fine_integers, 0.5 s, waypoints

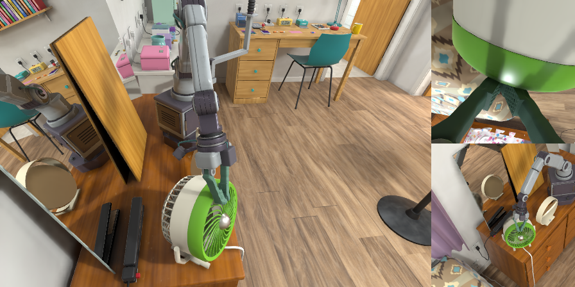R 437 -353 245, 39 -19 -90, -9 97 -24, 0. Camera 611 -640 676, -44 64 -63, 80 60 5
43690,-35298,24474,-1897,27257,-3119,0

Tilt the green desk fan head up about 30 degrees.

41001,-35738,25791,-1633,26592,-2216,0
